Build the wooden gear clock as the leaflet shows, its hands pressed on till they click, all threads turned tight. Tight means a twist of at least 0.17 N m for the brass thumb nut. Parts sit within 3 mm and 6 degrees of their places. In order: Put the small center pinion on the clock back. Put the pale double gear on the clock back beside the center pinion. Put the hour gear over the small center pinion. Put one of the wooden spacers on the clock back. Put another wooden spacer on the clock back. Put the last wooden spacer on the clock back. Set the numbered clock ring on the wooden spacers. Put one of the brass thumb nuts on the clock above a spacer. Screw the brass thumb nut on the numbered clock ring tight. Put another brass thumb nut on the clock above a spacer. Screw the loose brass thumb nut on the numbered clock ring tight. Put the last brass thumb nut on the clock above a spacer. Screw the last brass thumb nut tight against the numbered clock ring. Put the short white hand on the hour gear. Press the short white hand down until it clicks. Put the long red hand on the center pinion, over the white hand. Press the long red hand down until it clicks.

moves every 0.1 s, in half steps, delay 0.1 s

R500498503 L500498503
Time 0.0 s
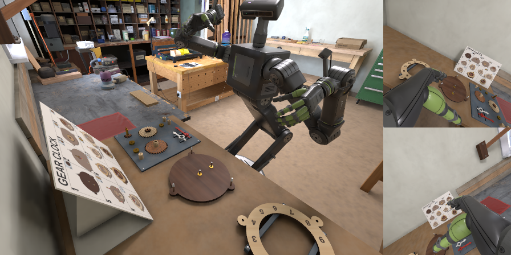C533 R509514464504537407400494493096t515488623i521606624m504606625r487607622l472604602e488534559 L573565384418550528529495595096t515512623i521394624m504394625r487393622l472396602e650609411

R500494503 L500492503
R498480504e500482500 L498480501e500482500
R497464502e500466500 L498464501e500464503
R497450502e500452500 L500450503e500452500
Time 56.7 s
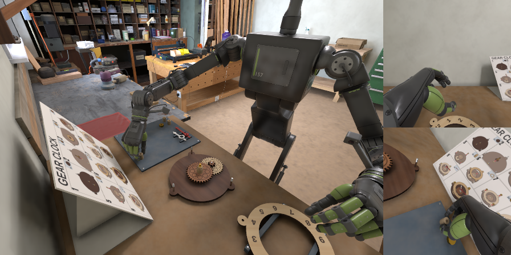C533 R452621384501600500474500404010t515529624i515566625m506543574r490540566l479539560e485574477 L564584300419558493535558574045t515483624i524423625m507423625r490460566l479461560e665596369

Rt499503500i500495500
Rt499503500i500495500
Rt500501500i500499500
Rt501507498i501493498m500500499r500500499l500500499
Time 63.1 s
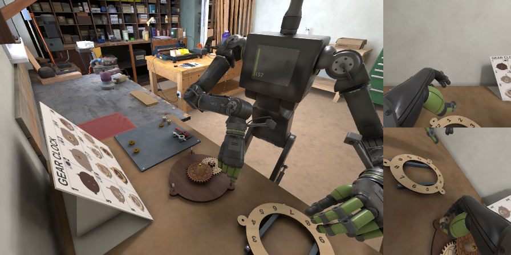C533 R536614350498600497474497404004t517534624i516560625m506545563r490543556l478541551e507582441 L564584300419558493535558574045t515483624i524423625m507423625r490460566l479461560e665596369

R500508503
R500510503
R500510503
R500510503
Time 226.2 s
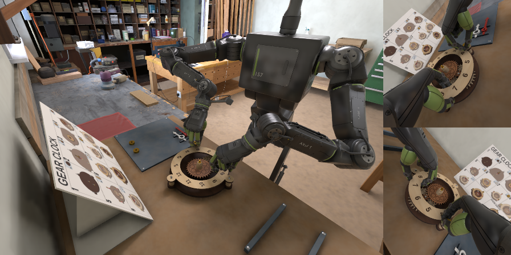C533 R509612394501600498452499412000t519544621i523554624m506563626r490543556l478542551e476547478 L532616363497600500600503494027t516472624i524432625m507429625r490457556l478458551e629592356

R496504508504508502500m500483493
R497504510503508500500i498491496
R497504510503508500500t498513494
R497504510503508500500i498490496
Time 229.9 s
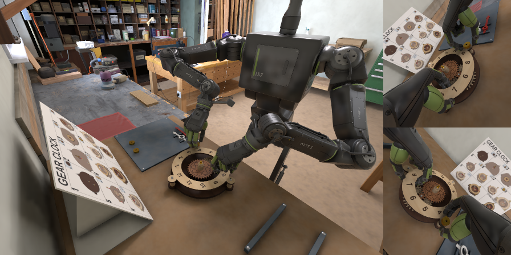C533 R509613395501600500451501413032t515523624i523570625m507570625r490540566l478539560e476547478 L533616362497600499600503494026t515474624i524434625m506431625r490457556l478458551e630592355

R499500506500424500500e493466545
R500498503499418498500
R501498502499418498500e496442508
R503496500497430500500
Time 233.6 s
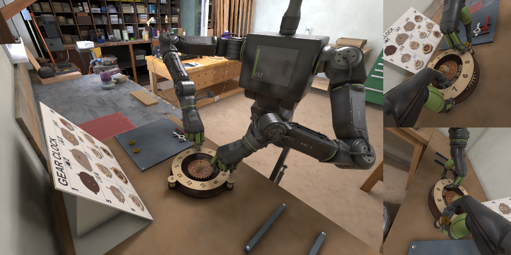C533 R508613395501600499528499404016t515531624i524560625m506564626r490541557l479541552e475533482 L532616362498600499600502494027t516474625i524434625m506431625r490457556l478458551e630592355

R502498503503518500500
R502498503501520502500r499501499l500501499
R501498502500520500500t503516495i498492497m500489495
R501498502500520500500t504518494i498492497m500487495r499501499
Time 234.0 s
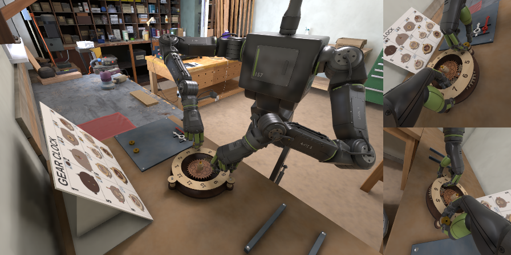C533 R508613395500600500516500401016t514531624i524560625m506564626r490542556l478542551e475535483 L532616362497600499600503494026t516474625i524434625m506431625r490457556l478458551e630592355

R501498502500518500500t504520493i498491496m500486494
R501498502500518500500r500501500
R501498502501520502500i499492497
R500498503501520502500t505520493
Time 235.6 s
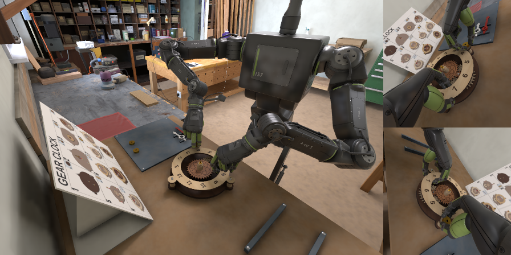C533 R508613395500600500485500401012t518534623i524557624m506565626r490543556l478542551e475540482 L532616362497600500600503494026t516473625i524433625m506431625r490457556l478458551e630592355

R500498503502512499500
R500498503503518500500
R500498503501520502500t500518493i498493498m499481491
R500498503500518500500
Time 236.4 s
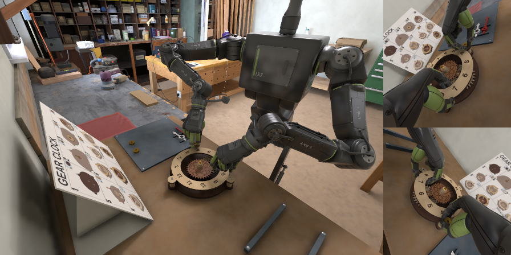C533 R508613394500600499467500406008t519537623i523554624m508565626r490543556l478542551e476543480 L532616362497600500600503494026t517473625i525433625m506431625r490457556l478458551e629592356

R499498506500506500500
R499498506501508502500
R499498506503512500500
R501498504503516500500
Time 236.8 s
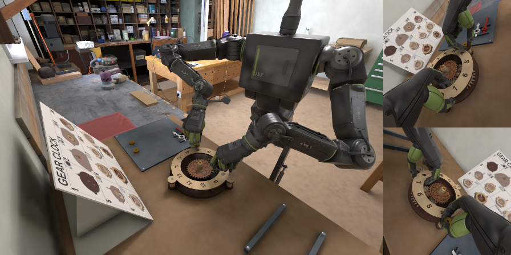C533 R508613394500600499461499408008t518536623i523554624m508565626r490543556l478542551e476544479 L532616362497600500600503494026t517473625i525433625m506431625r490457556l478458551e629592356

R501500504501518502500t495514494i500499499
R499500506501520502500
R499498506502520499500
R499498506502520499500
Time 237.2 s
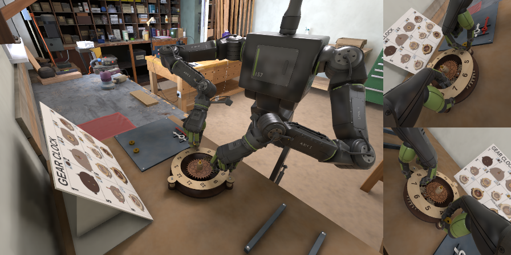C533 R508613394500600499450500414009t516536623i523554623m508566626r490543556l478542551e476545476 L532616362497600500600503494026t517473625i525433625m506430625r490457556l478458551e629592356

R499500506501520502500 Lt500485496i498507498
R499500506501518502500i500500501m497480490e503500483
hold
R499500508503504500500m497479489
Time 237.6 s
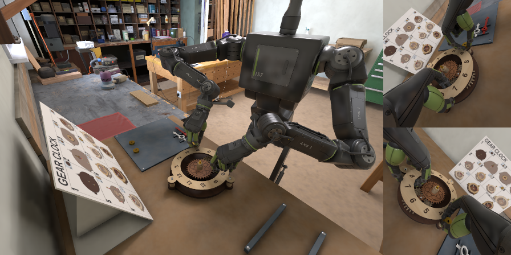C533 R508613394501600499439499420009t515536623i523554624m508566626r490543556l478542551e477546473 L532616363497600500600503494026t516473625i524433625m506430625r490457556l478458551e630592356

Rt499513496i499495498m497479490
hold
R498500507
Rt499514494i499499499m499478489
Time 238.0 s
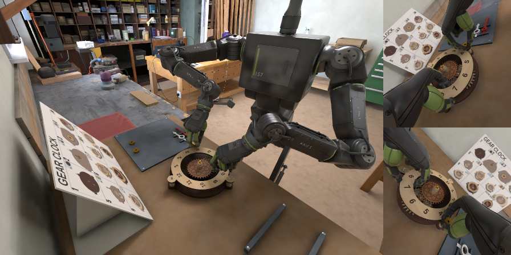C533 R509613394501600499439500421008t515535623i523550622m506566626r490543556l478542551e477546473 L532616363497600500600503494027t516473624i524432625m506430625r490457556l478458551e629592356

hold
R501498502500500500500i500501500
hold
hold
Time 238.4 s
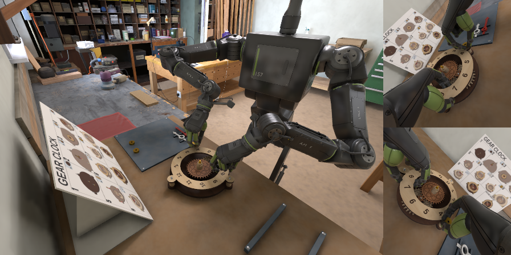C533 R509613394501600499439499421006t516537622i522550622m508564626r490543556l478542551e477546473 L532616363497600500600503494027t516473624i524432625m506430625r490457556l478458551e629592356

Rt497511496i500497499
Rt497509498m498483492
Rt499503499i500499500m499493497
Rt500499500i500502500m500501500 Lt499485496
Rt500497500i500504501m500503500
Rt499495500i500506501m500504500
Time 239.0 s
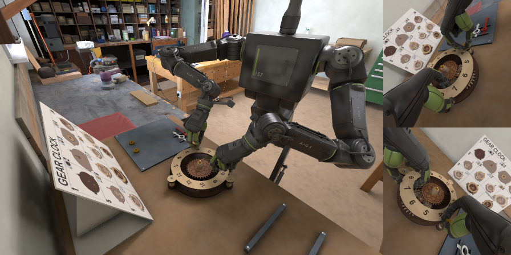C533 R509613394501600498439499421005t518538622i523551622m508565626r490543556l478542551e477546473 L532616363497600500600503494026t515473624i524433625m506430625r490457556l478458551e630592356

Rt498489501i501512502m499506499r500498503l500498503
Rt497486502i501515502r500497504l500499503
Ri501515502m499502500r500500505l500499503
Rt499496501i500508501m499499500r500500504l501498504
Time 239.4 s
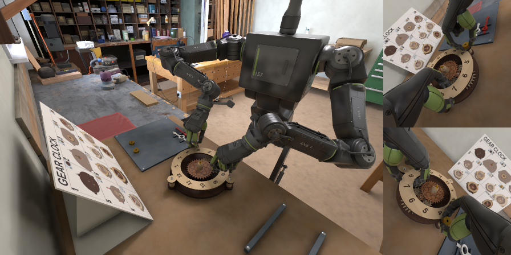C533 R508613394501600499439500421028t516525623i524566625m507572625r490541559l478541553e477546473 L532616362497600499600503494026t515473624i524433625m506430625r490457556l478458551e630592356

Ri500502500r500500502
Ri500499500r500500502l501499504
Rr500500502l500500502
Rr500500502l500500502 Lt502485496
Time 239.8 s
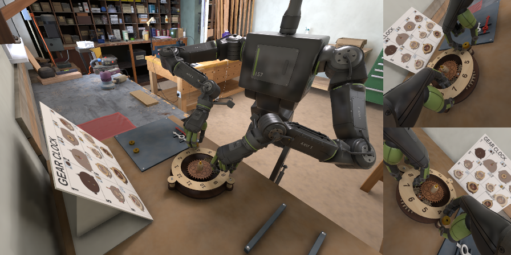C533 R508613394501600499439500421032t515523624i524570625m506570625r490541564l478539558e477546473 L533616362497600499600503494026t514473624i524433625m506430625r490457556l478458551e630592355

Rr500500502
hold
Rr500499501
Rr500499501
hold
R500498503501486502500
R498500507501464502500
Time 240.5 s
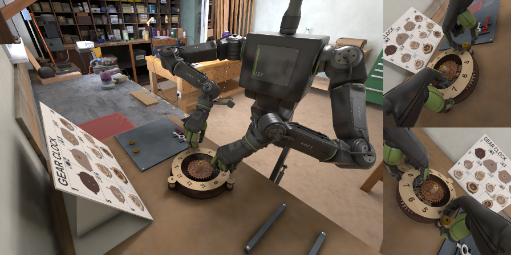C533 R508613394501600500442500418032t515524624i524570625m506570625r490540566l478539559e477546474 L533616362497600499600503494026t514473624i524433625m506431625r490457556l478458551e630592355

R498500507500442500500
R499498506500426500500e493464545
R502498503500418500500
R501498502499416498500e497444510 Le500500500
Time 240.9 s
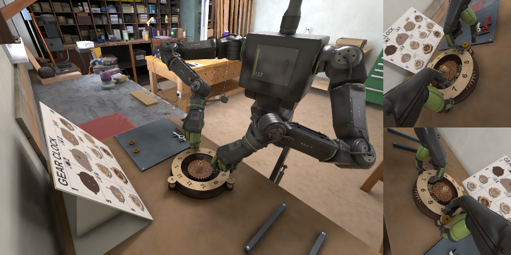C533 R508613395500600501489501401032t515524624i524570625m506570625r490540566l478539559e475539482 L533616362497600499600502494026t514473624i523433625m506431625r490457556l478458551e630592355

R501498502499428498500
R500496500497442500500m500499500 Lt503484496i499506499
R502496499497462500500
R502496499
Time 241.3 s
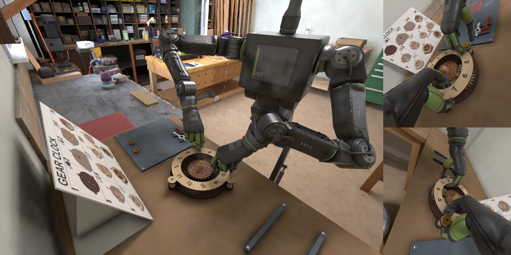C533 R507613395501600500531499405031t515524624i524570625m506570625r490540566l478539559e476530481 L532616362497600499600503494026t515473625i523433625m506431625r490457556l478458551e630592355

hold
hold
hold
hold
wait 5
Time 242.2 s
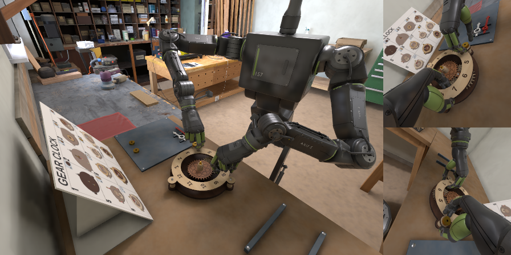C533 R507613395501600499533499406031t515524624i524570625m506570625r490540566l478539559e476530481 L532616362497600499600503494026t515473625i523433625m506431625r490457556l478458551e630592355

R499498498
R495498496t500504500i500496500m500496500
hold
R500498500i500496500m500495500
Rt500503500i500496500m500495500
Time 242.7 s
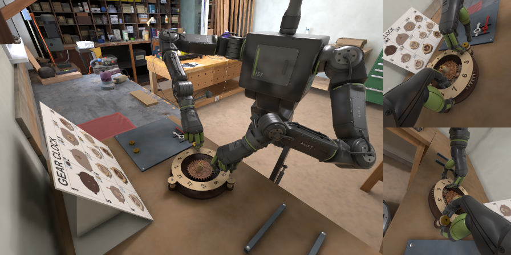C533 R506613394501600499533499406025t515527624i524567625m506566625r490540566l478539559e476530480 L532616362497600499600503494026t515473625i523433625m506431625r490457556l478458551e630592355

Ri500496500m500501500
Rt500503500i500495500
Rt500503500i500497500 Lt501484496
Rt500503500i500501500
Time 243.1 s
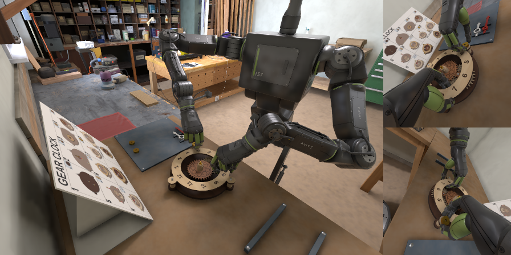C533 R506613394501600499533499406020t515529624i524563626m506567625r490540566l478539559e476530480 L532616362497600499600503494026t515473625i523433625m506431625r490457556l478458551e630592355

Ri499497499m500498499
Rt500509498i499493498m500494498r500500498l501501498
Rt501511497i499491498m500493498r500500497
R503498500500504500500t501514495i499491497m500493497r500500497l501501497
R503498500500508500500t501516494i498490497m500492497r500500497
Ri498491497r500500497l500500498
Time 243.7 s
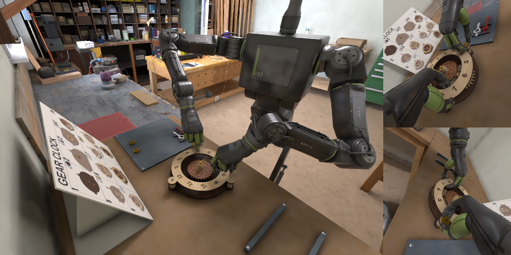C533 R506613394501600500531499405016t515532624i524561625m506565625r490540563l479540556e476530480 L532616362497600499600503494026t515473625i523433625m506431625r490457556l478458551e630592355

Rr500500497l500500498
Rt502515495r500500497l500500498
Rr500501497l500501498
R501496502501502502500
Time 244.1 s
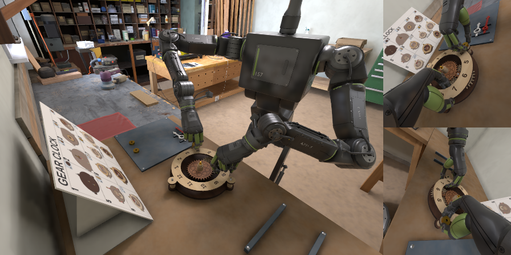C533 R507613394501600499529499404016t515532623i524561625m507565625r490540559l479540554e476530481 L532616362497600499600503494026t515473625i523433625m506431625r490457556l478458551e630592355

R501496502501508502500r500501498l500501498
R503498500500514500500t502516495i498491497m499491497r500501498
R504498502500518500500t502518494i498490497
R502498503500518500500t502515495i498492497m499492497r500501499
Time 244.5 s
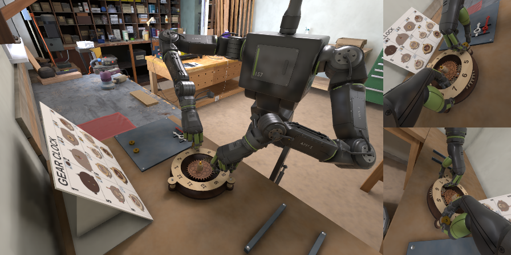C533 R507613394501600500523500403015t515532623i524560625m506566625r490541557l478541552e475531481 L532616362497600499600503494026t515473625i523433625m506431625r490457556l478458551e630592355

R501498502500520500500m500491497r499502499
R501498502501520502500t504517494i498491497m500489496
R501498502501518502500t505520493i498490496m500488495
R500498500500518500500t505522492i498489496m499486495
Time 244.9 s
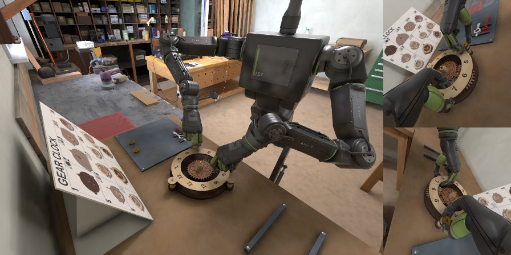C533 R507613395500600500509500400015t514533623i523560625m507566625r490543556l478541551e475535482 L532616362497600499600503494026t515473625i523433625m506431625r490457556l478458551e630592356

R500498500500520500500m499486494
R498498501501520502500
R500498503501514502500t501520492i499491497m499483493 Lt499484495
R500498503500510500500
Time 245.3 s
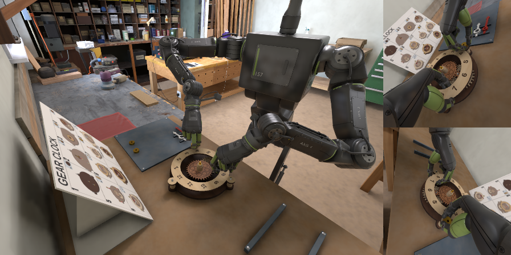C533 R507613394501600500496500400010t518536623i523556624m507567625r489543556l478541551e475537482 L532616362497600500600503494026t516473625i523433625m506431625r490457556l478458551e630592356

R498498504500508500500t498515493i499494498m499481492
R498500504501506502500t496511496i499494498
R498500504501506502500t498515493i499493497m499485494
R499500506501508502500e501498494
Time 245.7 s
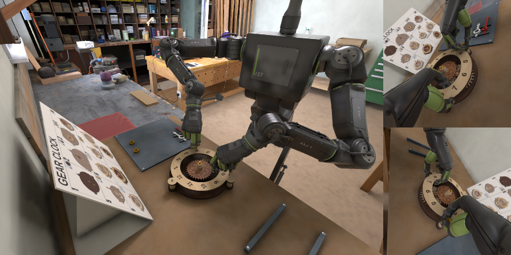C533 R507613394501600499491499400002t520542621i523552623m507565625r489543556l478541551e475538482 L532616362497600500600503494026t516472624i523432625m506430625r490457556l478458551e630592356

R499502506501512502500t498516493i498493497m499484494 Lt499486496i500508498
R499502506503516500500
R499502506503518500500
R499502506501520502500i499491497
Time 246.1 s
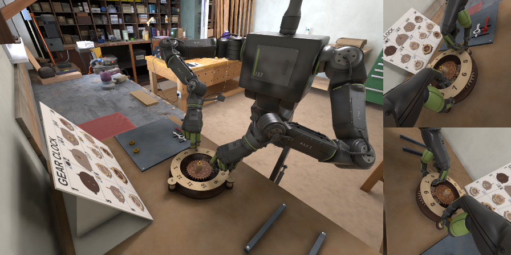C533 R507613394501600500482500402001t520544621i522554624m506566626r489543556l478541551e475539481 L532616363497600500600503494026t516472624i524432625m506430625r490457556l478458551e629592356

R499502506500520500500
R499502506500520500500
R498502507501514502500t499514494m499483493
R498502507503510500500i498491496
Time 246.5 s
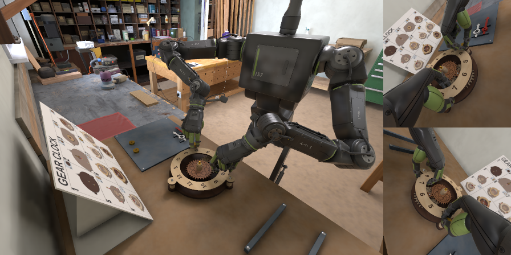C533 R507613394501600498469499405000t519544621i523553624m507565626r489543556l478541551e476541480 L532616363497600500600503494026t516472624i525432625m506430625r490457556l478458551e629592356

R498502507503508500500t499515493i498490496
R498502507501508502500
R498502507501508502500m498483493
R498502507503508500500
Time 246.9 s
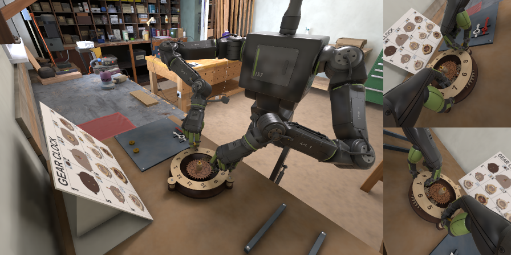C533 R507613394501600498464499407000t519544621i524553624m507565626r489543556l478541551e476542479 L532616363497600500600503494026t516472624i525432625m506430625r490457556l478458551e629592356

R498502507503508500500
R496502508503508500500
R496502508501508502500
R496502508502508503500
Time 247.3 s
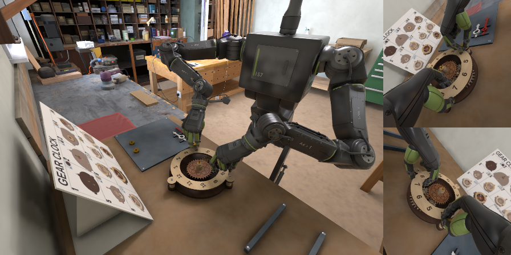C533 R507613393501600499460499408000t519544621i524553624m506564626r489543556l478541551e476542478 L532616363497600500600503494026t516472624i525432625m506430625r490457556l478458551e629592356

R496502508504508502500
R496502508503508500500i497490496
R496502508501508502500
R496502508501508502500t499516493
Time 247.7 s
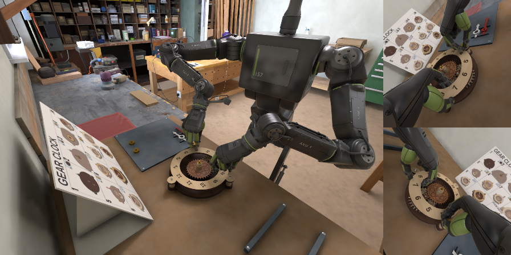C533 R507613393501600499456499410000t519544621i523553624m506564626r489543556l478541551e476543477 L532616363497600500600503494026t515472624i525431625m507430625r490457556l478458551e629592356

R496502508503508500500m499484493
R496502508503508500500
R496504508504508502500i498489496m499483493
R497504510502508503500 Lt499487497i498509498m499513495
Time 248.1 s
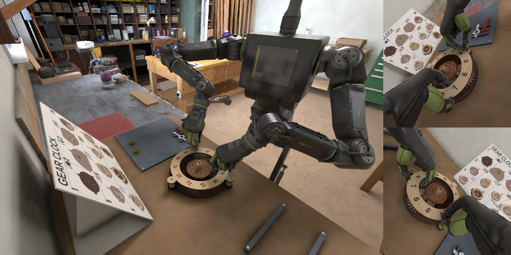C533 R507612393501600499452499412000t519545621i523553625m507564626r489543556l478541551e476543476 L532616363497600500600503494026t515471624i525431625m507429625r490457556l478458551e629592356

R497504510501512502500i498488495
R497504510503518500500t499516493
R497504510503520500500e503498483
R497504510504518502500m498483493e503498483
